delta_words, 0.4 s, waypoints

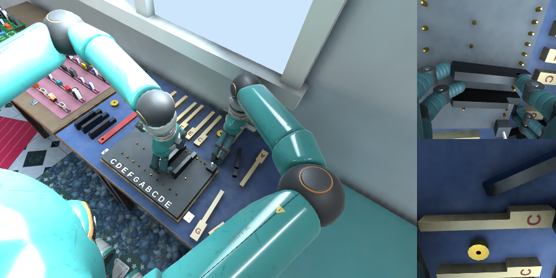R 113 605 414, -1 100 -1, -57 -1 -82, 126, tips 0 -86 139, 12 84 141, -12 85 140. L -63 559 326, 6 99 13, 47 -14 87, 65, tips 0 43 146, 12 -47 147, -12 -33 146. Base. Camera 619, 5 82 57, 100 -7 0

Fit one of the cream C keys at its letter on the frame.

R down 2 tipaway 0t500508504i500491504m500493504 L down 6 tipaway 0 open 2t500501500i500499500m500498500 B499500500
